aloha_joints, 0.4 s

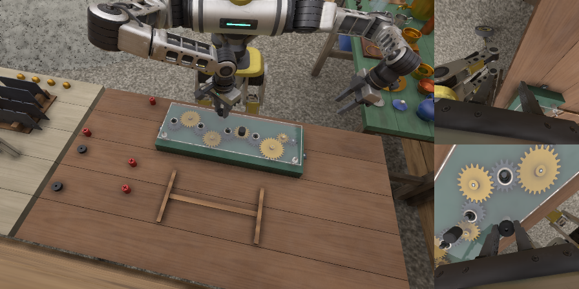R joints 112 21 -110 125 -78 69 140, 295 -39 926, -1 0 -100, -67 -75 0, 28. L joints 129 110 -118 123 -74 99 -74, 260 373 948, -3 -37 -93, 100 -9 0, 48. Torso joints 378. Base. Camera 809 -50 1559, -51 0 -86, -4 100 2
[2.260, 1.913, -2.067, 2.149, -1.285, 1.730, -1.299, 0.44, 1.958, 0.360, -1.915, 2.176, -1.366, 1.205, 2.443, 0.25, 0.378, 0.000, 0.000, 0.000]

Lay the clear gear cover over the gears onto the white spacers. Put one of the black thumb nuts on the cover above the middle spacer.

[2.258, 1.914, -2.071, 2.149, -1.288, 1.726, -1.301, 0.44, 1.985, 0.342, -1.947, 2.171, -1.349, 1.175, 2.826, 0.36, 0.379, 0.000, 0.000, 0.000]
